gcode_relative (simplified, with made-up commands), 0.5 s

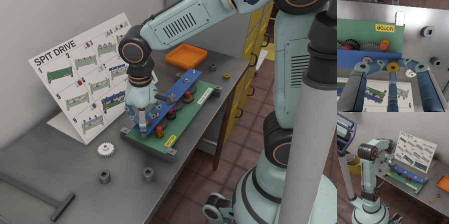R 344 99 960, 0 0 -100, 44 90 0, 23, tips 0 -20 146, 17 10 146, -17 9 146. Base. Camera 9 547 1499, 36 -65 -67, -87 -50 1

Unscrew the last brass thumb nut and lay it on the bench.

G91 G1 X-0.8 Y-0.2 Z0.1 A0.6 B0.3 C64.0 S7.9
M100 (index) -0.7 -0.9 -1.0
